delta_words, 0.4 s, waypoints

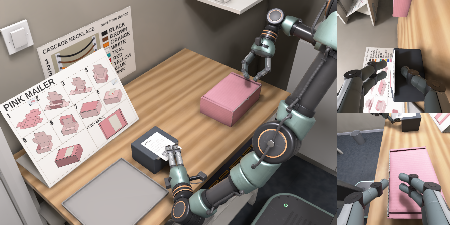R 304 789 1121, -40 69 -60, -79 7 61, 19, tips 0 -19 145, 12 18 147, -12 18 147. L -2 851 784, -19 6 98, 1 100 -5, 27, tips 0 23 146, 12 -21 147, -12 -21 146. Base. Camera 927, -1 65 76, 100 1 0

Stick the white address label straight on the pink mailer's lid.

R left 7 away 5 tipnear 1 tipleft 1 close 8t500503499i500496499m500496499 L right 0 close 11t500493500i500505500m500504500 B500500500
